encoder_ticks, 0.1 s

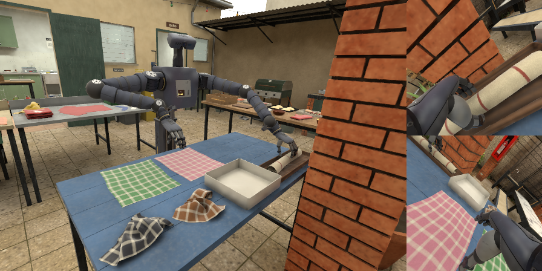R joints 62 82 -87 139 30 -54 66, 412 -265 131, 7 1 -100, 98 17 7, 96, tips 15 -12 123, 21 106 124, 4 107 125, -12 107 122, -28 104 102. L joints 82 26 -119 49 57 -21 63, 776 264 56, 21 0 -98, -98 -3 -21, 54, tips 14 -12 124, 21 -82 125, 4 -81 125, -13 -82 121, -28 -84 109. Torso joints 724. Base. Camera 1260 -852 529, -70 64 -32, 67 74 4
2756,2981,1057,3629,2393,1434,2799,96,15,-12,123,21,106,124,4,107,125,-12,107,122,-28,104,102,2978,2341,695,2601,2695,1805,2767,54,14,-12,124,21,-82,125,4,-81,125,-13,-82,121,-28,-84,109,724,0,0,2048

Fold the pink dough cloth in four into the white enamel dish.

2756,2981,1057,3629,2393,1434,2799,96,15,-12,123,21,106,124,4,107,125,-12,107,122,-28,104,102,2988,2351,698,2619,2694,1795,2766,54,15,-12,124,21,-82,125,4,-81,125,-13,-82,121,-28,-83,109,724,0,0,2048
